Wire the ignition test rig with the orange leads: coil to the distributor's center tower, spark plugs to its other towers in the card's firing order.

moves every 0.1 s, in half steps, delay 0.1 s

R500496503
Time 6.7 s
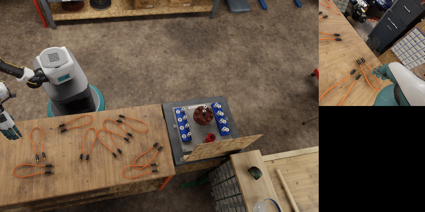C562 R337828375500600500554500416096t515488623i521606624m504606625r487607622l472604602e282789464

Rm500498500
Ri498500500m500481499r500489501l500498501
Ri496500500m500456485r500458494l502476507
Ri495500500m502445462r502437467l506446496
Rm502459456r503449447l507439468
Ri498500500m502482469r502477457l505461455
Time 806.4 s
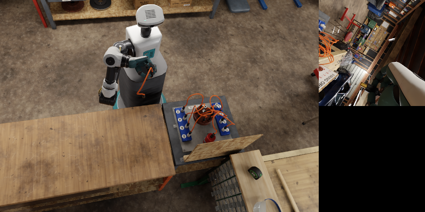C562 R525744419570515431570500571002t517535605i518559607m507545563r490543556l478541551e463810423

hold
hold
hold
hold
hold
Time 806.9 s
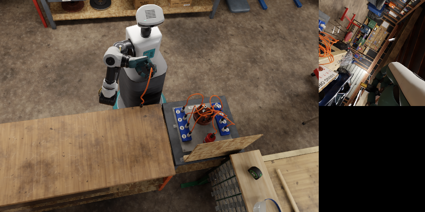C562 R525744419570515431570500571002t517535605i518559607m507545563r490543556l478541551e463810423

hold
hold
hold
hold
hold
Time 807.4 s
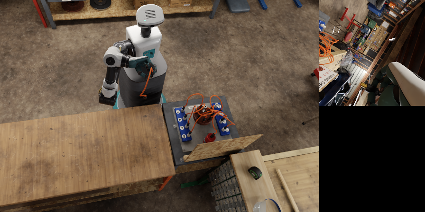C562 R525744419570515431570500571002t517535605i518559607m507545563r490543556l478541551e463810423

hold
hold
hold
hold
Rt504526484 B500501500
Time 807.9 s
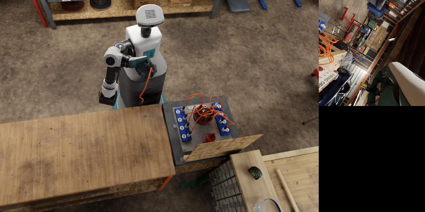C562 R525744419570515431570500571002t517535605i518559607m507545563r490543556l478541551e463810423

B499504498
B498508496
R505496506 B498513493
B497518491
B496523488
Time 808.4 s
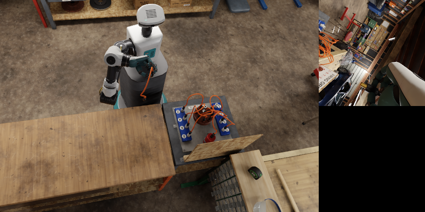C562 R526745421570515430571500571002t517535605i518559607m507545563r490543556l478541551e465810425

B495527486
B494531484
B494535483
B493540480
B493543478
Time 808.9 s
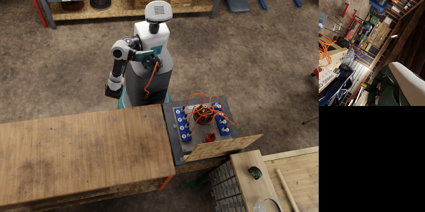C562 R533745429566515426575500567002t517535605i518559607m507545563r490543556l478541551e472810437

B492546476
B492550474
B491554472
B491557471
B490559470
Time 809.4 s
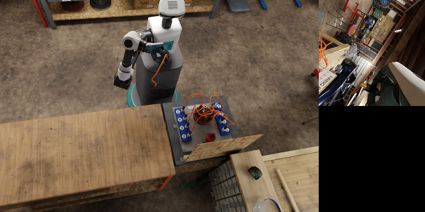C562 R545745442559515421580500559002t517535605i518559607m507545563r490543556l478541551e485810455

B490561469
B490563468
B490565467
B489566466
B489567466
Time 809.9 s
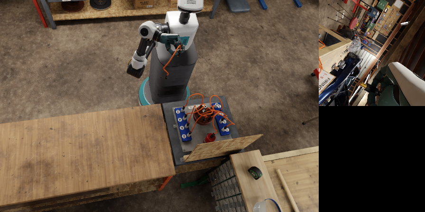C562 R562745457549515414587500549002t517535605i518559607m507545563r490543556l478541551e505811477

B489568466
B489569465
B489570464
B489570464
B489569465
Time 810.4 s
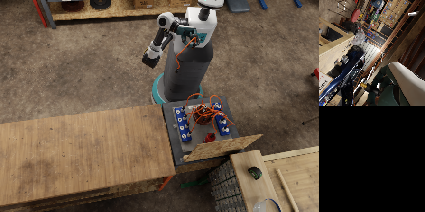C562 R584745471537515408593500538002t517535605i518559607m507545563r490543556l478541551e529811499

B489567466
B489568466
Rt504526484i508469470 B490565467
B490564467
B490562468
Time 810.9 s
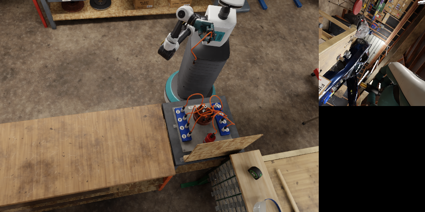C562 R606745483525515404597500525002t517535605i519559607m507545563r490543556l478541551e555811517

B490560470
B491557471
B491554472
B491551474
B492548476
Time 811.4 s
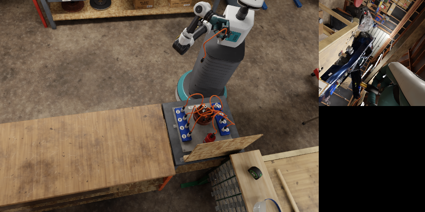C562 R628744490514515402599500514002t517535605i519559607m507545563r490543556l478541551e580811530

B493544477
B493540479
B493537481
B494532484
B495528486
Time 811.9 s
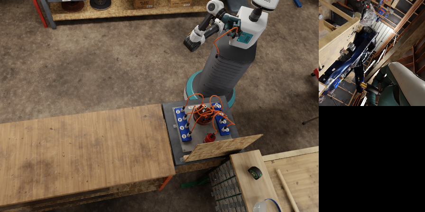C562 R643745493506515401600500506002t517535605i519559607m507545563r490543556l478541551e599811538

B496524488
B497519490
B497514492
B498510495
hold
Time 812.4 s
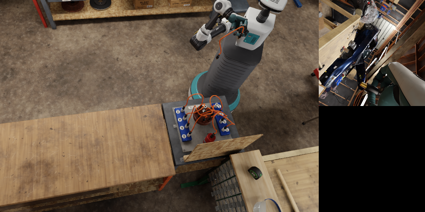C562 R651745495502515401600500502002t517535605i519559607m507545563r490543556l478541551e609811541

hold
hold
hold
hold
hold
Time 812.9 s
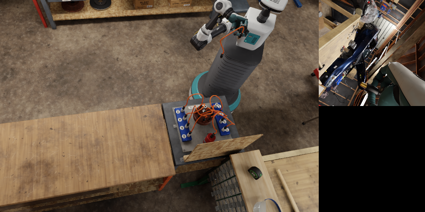C562 R651745495502515401600500501002t517535605i519559607m507545563r490543556l478541551e610811541

hold
hold
hold
hold
hold
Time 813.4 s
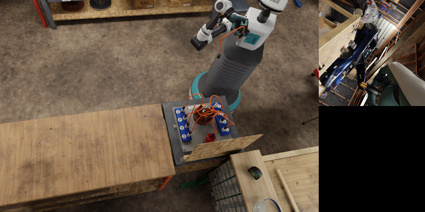C562 R652745495502515401600500502002t517535605i519559607m507545563r490543556l478541551e610811541

hold
hold
Rt504526486
hold
hold
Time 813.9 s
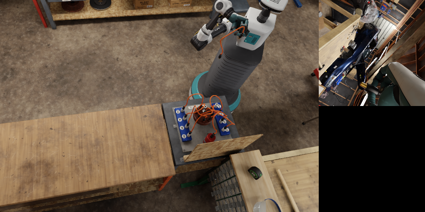C562 R652745495502515401600500502002t517535605i519559607m507545563r490543556l478541551e610811541

hold
Rt504526484
hold
hold
hold
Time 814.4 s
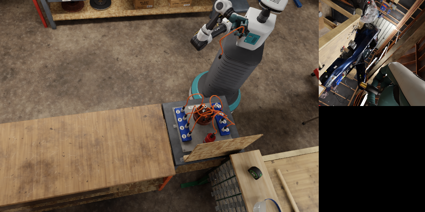C562 R652745495502515401600500502002t518535606i519559607m507545563r490543556l478541551e610811541

hold
hold
hold
hold
hold
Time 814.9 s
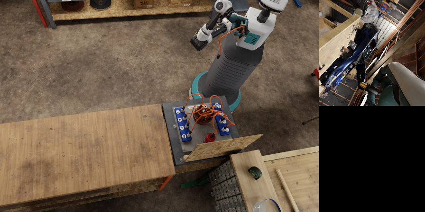C562 R652745495502515401600500502002t518535606i519559607m507545563r490543556l478541551e610811541

hold
hold
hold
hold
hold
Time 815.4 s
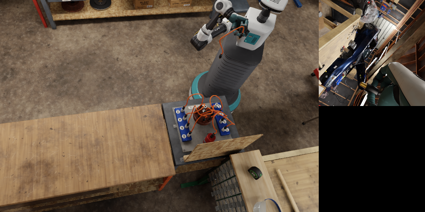C562 R652745495502515401600500502002t518535606i519559607m507545563r490543556l478541551e610811541

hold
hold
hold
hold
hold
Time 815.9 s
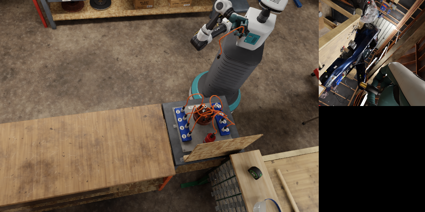C562 R652745495502515401600500502002t518535606i519559607m507545563r490543556l478541551e610811541

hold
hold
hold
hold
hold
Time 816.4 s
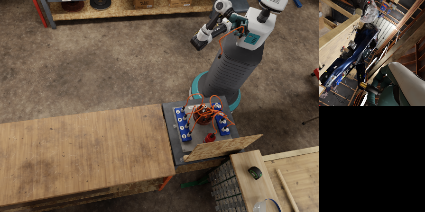C562 R652745495502515401600500502002t518535606i519559607m507545563r490543556l478541551e610811541

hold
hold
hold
R499514494
R493532485
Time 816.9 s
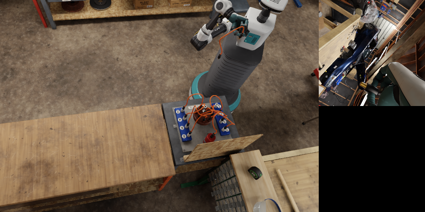C562 R652745495502515401600500502002t518535606i519559607m507545563r490543556l478541551e610811541

R488550479
R486560475501500498500
R486566472
R486566472
R486564472502500501500
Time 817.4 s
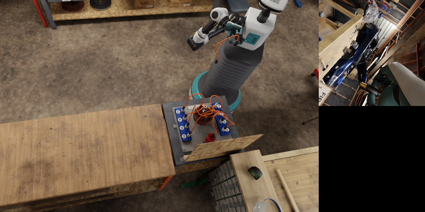C562 R648758489502516401600499501002t518535606i519559607m507545563r490543556l478541551e606823550

R486564472503500500500
R487564471
R486564472
R486564472
R484564471501498498500
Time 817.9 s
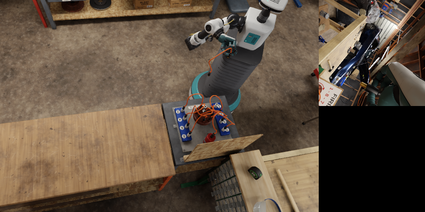C562 R643776482502517401600498501002t518535606i519559607m507545563r490543556l478541551e605835561

R484564471
R486564472503500500500
R486564472
R487566471t503527483i508469472
R486564472
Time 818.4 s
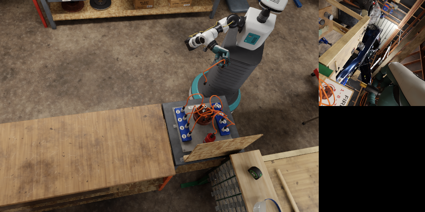C562 R638795473503518402600497502002t518535606i519559607m507545563r490543556l478541551e609847568

R486564472501500498500
R486564472
R484566471503500500500
R484564471
R484564474
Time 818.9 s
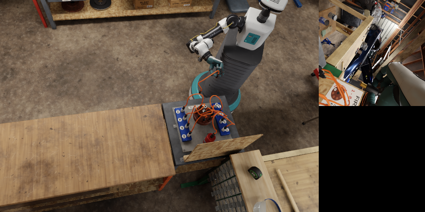C562 R633813465503519402600496502002t517535606i518559607m507545563r490543556l478541551e614856569

R490566480
R494568488
R499570494
R501572498
R503572500
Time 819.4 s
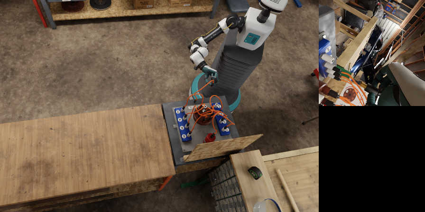C562 R631830461503520402600496502002t517535606i518559607m507545563r490543556l478541551e618861572

R508568496
R526552474
R548534448498502499500
R567516425
R575508418
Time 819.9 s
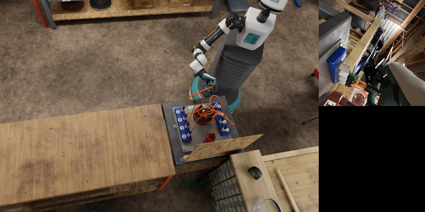C562 R635846456502519402600496502002t517535606i518559607m507545563r490543556l478541551e630870569

R562510436502498501500
R541518461
R519522484502500501500
R508518496
R502510501
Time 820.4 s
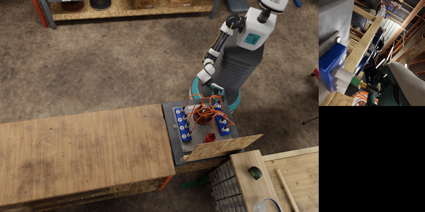C562 R648851442503519402600496502002t517535606i518559607m507545563r490543556l478541551e649874553

hold
hold
hold
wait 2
R500498503
hold
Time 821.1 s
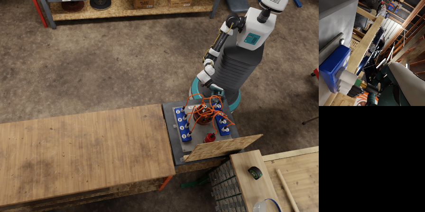C562 R648853442503520402600496502002t517535606i518559607m507545563r490543556l478541551e649874554

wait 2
R503500502501500498500
R503504502
R504508501
R504508501501500498500
R504508501
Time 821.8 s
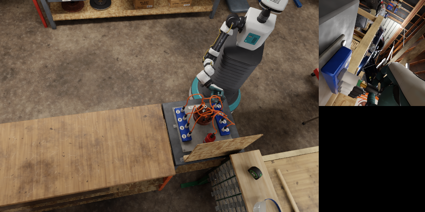C562 R648854442503520402600495502002t517535606i518559607m507545563r490543556l478541551e649874554

R503508502
R503508502
R503504502
hold
R502502501
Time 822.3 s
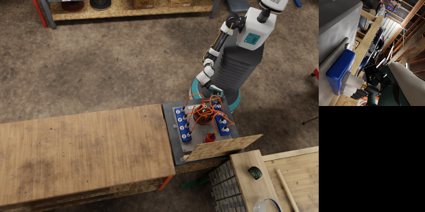C562 R648857442503520402600494502002t516535606i518559607m507545563r490543556l478541551e650875555

hold
hold
R500508500
R499514502501500498500
R497516500
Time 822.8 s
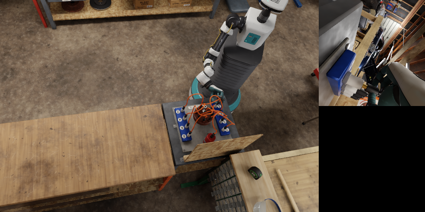C562 R648857442503520402600494502002t516535606i518560607m507545563r490543556l478541551e650875555

R497516500503500500500
R497512500
hold
hold
R497516500504500501500
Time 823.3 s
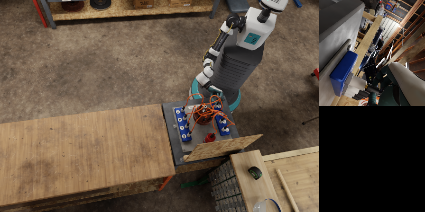C562 R648858442504521402600493502001t515536605i518560607m507545563r490543556l478541551e649875555

R494524501
R494528501
R494530501t508526480i508468476
R494528501
hold
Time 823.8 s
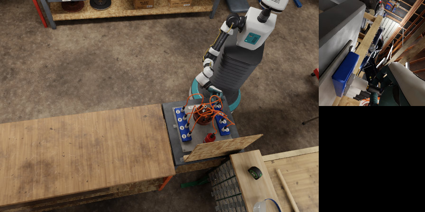C562 R648859442504521402600492502000t513538604i518562607m507545563r490543556l478541551e649875556

hold
hold
hold
R496530499504500501500
R496534499
R494538501
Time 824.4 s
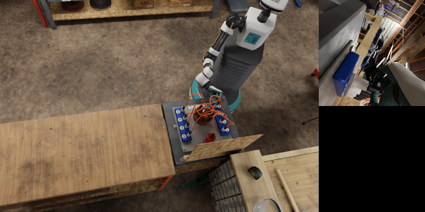C562 R647860442504522402600492502000t513539603i518563607m507545563r490543556l478541551e649875556

R494540501505502504500
hold
Rt509522483i509465474
hold
hold
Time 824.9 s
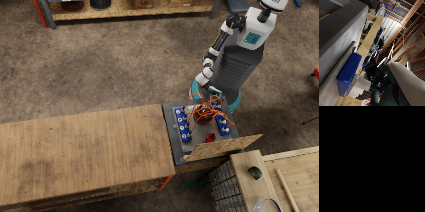C562 R647861442503522403600493501000t512540603i518563608m507545563r490543556l478541551e649875556

hold
hold
R500518500
R500506500502500501500
R502494501500500500500
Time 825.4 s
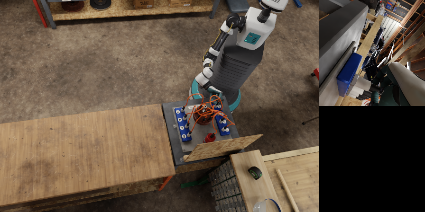C562 R647861442503523403600493501000t512540603i518563608m507545563r490543556l478541551e649875556

R503484502497500500500
R503484502496500502500
hold
R505486504
hold
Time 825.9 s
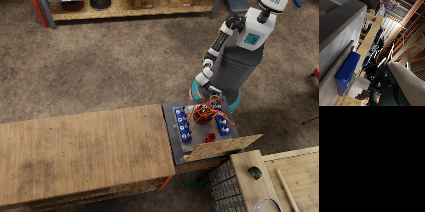C562 R647860442503522403600493502000t515539603i518563608m507545563r490543556l478541551e649875556

hold
R503494502t502513492i504480490
R503496502t499500500i500499500
R506498502t500498500i500502500
R509496501t500497500i500505499
R507496510t499491501i499507499m500499503r500499502l500499501
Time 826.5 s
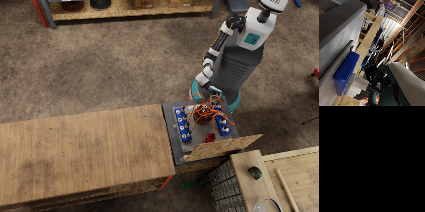C562 R647859442503521402600493502003t516536604i518564609m507545563r490543556l478541551e650875556

R505494521t499489501m500500506r500497503l500498505
R502490534t500491502i499502500m500500506r500499505
R501484543502500501500t501497501i500499500m500500506r500499503
R500482547m500499505r500500502
R499480542m500499504r500499505l501500502
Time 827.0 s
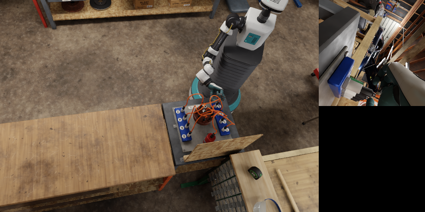C562 R648857449503522403600493501017t516525606i517569608m507544571r490541561l478539556e647877563

R503486527
Rr500500504
Rl500500502
hold
hold
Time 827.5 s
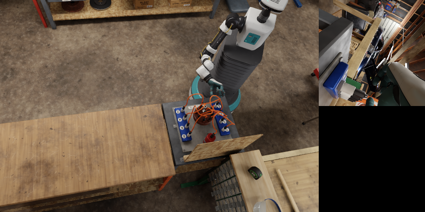C562 R648855454503522403600493502016t517525606i517568608m507543574r490540566l479539558e645878566

R487500508504496508500l500500501
R470502518510494517500
R451506526517492525500
R440510531522490531500
R435510534524490535500
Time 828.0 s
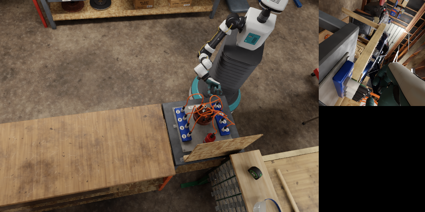C562 R640857458504531405600506506016t517525606i517568608m507543574r490541566l478539559e635873567

R435510534526490536500
R446508530523492529500
R462504522517494520500
R481500513509498511500
hold
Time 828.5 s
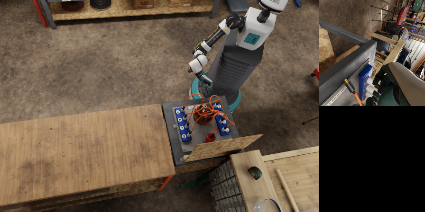C562 R627860465501548412595527516016t517525606i517568608m507543574r490541566l478539559e627867565

R502496501
hold
hold
R505504494508504496500
R508510486514508491500
R509516477521512485500
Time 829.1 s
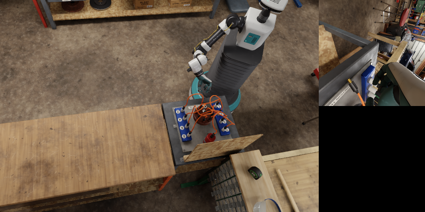C562 R626861464500552415595526516016t517525606i517568608m507543574r490541566l478539559e629867562

R509520474525516483500
R510522473526518482500
R510524473526518482500
R509522474526518482500
R509520474525516483500
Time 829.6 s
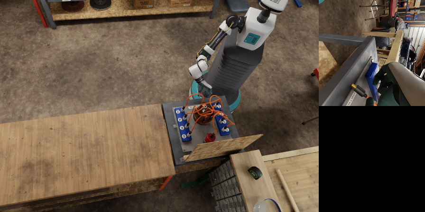C562 R627868458498568426599510507016t517525606i517568608m507543574r490541566l478539559e635866553

R507522478518512489500
R504520481512506494500
R503518482
R503516485
R504516488
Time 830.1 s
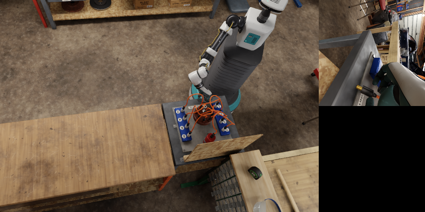C562 R628874453499578437600500499016t517525606i517568608m507543574r490541566l478539559e639863545

R503510490
hold
R501498498
hold
hold
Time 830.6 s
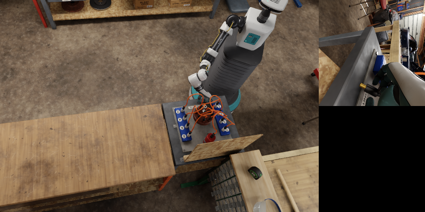C562 R628877450499578437600500499016t517525606i517568608m507543574r490541566l478539559e640863543

hold
R503494502t501505500i501495500
R502492504
Ri501495500
Ri500495500
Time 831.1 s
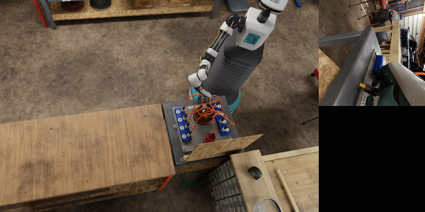C562 R628877451499578437600500499010t517529606i518564608m507543574r490541566l478539559e640863543

Rt500501500i500495500
Rt500502500i500495500
Ri500499500
R502494501t501511495i502489494m500500499r500500499l501500499
R502486501t503523487i505479484m500500497r500500497l501500497
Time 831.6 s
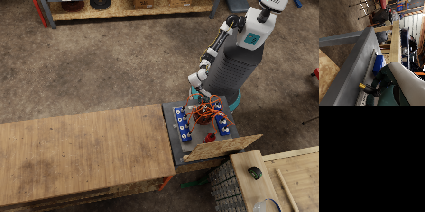C562 R628877451499578437600500499006t517531606i518560608m507543574r490541566l478539559e640863543

R502476501t504530479i507473476
R502480501i507474478m500500497r500500497l501500497
Rt505530480i507472478m500500497r500500497l501500498
Rm500500497l500500498
Ri507471477m500500497r500500497l500500498
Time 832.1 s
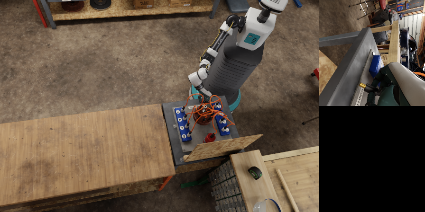C562 R628874451499578437600500499001t518535605i518559607m507543569r490540561l479539555e640862543

Rt504528479i507471476m500500497l500500498
Rm500500497r500500497l500501498
R503482500498502499500
R502458497494504495500m500501498r499501498l500501498
R500434490483510493500
R496420482474516488500
